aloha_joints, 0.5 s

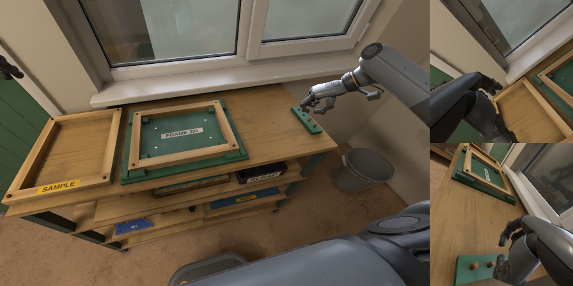R joints 19 83 -12 79 119 -75 -63, 532 -503 61, 3 5 -100, 56 83 6, 6, tips 17 31 107, 25 62 109, 6 44 75, -13 40 67. L joints 35 82 4 123 81 -96 41, 511 326 305, 0 0 -100, -100 0 0, 96, tips 17 13 122, 29 -106 123, 6 -107 125, -18 -107 121. Torso joints 496. Base. Head -14 50. Camera 125 -19 487, 62 -15 -77, -24 -97 0
[0.606, 1.438, 0.069, 2.139, 1.411, -1.680, 0.717, 1.00, 0.017, 0.013, 0.122, 0.029, -0.106, 0.123, 0.006, -0.107, 0.125, -0.018, -0.107, 0.121, 0.331, 1.452, -0.203, 1.381, 2.069, -1.313, -1.098, 0.06, 0.017, 0.031, 0.107, 0.025, 0.062, 0.109, 0.006, 0.044, 0.075, -0.013, 0.040, 0.067, 0.496, 0.000, 0.000, 0.000, -0.243, 0.874]

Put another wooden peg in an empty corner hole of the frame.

[0.608, 1.439, 0.067, 2.138, 1.412, -1.681, 0.717, 1.00, 0.017, 0.013, 0.122, 0.029, -0.106, 0.123, 0.006, -0.107, 0.125, -0.018, -0.107, 0.121, 0.351, 1.418, -0.221, 1.327, 2.042, -1.326, -1.136, 0.06, 0.017, 0.030, 0.108, 0.025, 0.062, 0.108, 0.006, 0.044, 0.075, -0.013, 0.040, 0.067, 0.496, 0.000, 0.000, 0.000, -0.242, 0.873]
